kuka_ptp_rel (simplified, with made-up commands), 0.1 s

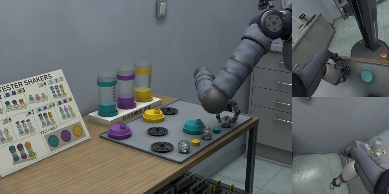R joints 100 19 -71 88 -116 98 -116, 588 -31 449, 0 0 -100, 100 0 0, 96, tips 15 -12 123, 21 106 124, 4 106 125, -13 107 122, -28 104 102. L joints -22 41 7 119 77 -91 -84, 264 278 36, -1 0 -100, 17 98 -1, 40, tips 15 -20 124, 24 -75 125, 6 -75 125, -10 -40 62, -21 -40 56. Torso joints 780. Base. Camera -1439 1007 738, 93 -21 -31, -22 -98 0

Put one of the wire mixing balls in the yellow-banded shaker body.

L: GRIP(25.3)
L: SET_ring({ring_x 0.0, ring_y 0.0, ring_z -1.5})
